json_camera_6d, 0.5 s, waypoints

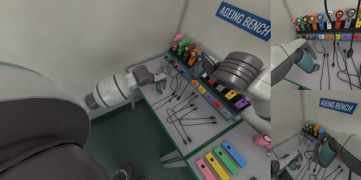R 264 -74 566, -31 28 91, 66 -62 42, 0, tips 24 43 133, 30 59 133, 9 56 79. L 179 -2 774, 31 66 68, -51 72 -47, 12, tips 21 -35 153, 23 -80 155, 8 -55 93. Base. Camera 743, 0 -57 -82
{"right": {"position": [0.264, -0.074, 0.566], "rotation": [-0.682, -0.732, -0.003, 0.664, -0.620, 0.418], "gripper": 0.000, "thumb": [0.024, 0.043, 0.133], "index": [0.030, 0.059, 0.133], "middle": [0.009, 0.056, 0.079]}, "left": {"position": [0.179, -0.002, 0.774], "rotation": [0.801, 0.207, -0.562, -0.513, 0.720, -0.467], "gripper": 0.012, "thumb": [0.021, -0.035, 0.153], "index": [0.023, -0.080, 0.155], "middle": [0.008, -0.055, 0.093]}, "base": [0.000, 0.000, 0.000]}

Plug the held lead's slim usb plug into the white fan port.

{"right": {"position": [0.268, -0.076, 0.568], "rotation": [-0.673, -0.740, 0.000, 0.673, -0.612, 0.415], "gripper": 0.000, "thumb": [0.025, 0.052, 0.128], "index": [0.030, 0.054, 0.130], "middle": [0.009, 0.056, 0.079]}, "left": {"position": [0.184, -0.002, 0.773], "rotation": [0.805, 0.201, -0.558, -0.505, 0.726, -0.467], "gripper": 0.012, "thumb": [0.021, -0.035, 0.153], "index": [0.023, -0.080, 0.155], "middle": [0.008, -0.055, 0.093]}, "base": [0.000, 0.000, 0.000]}
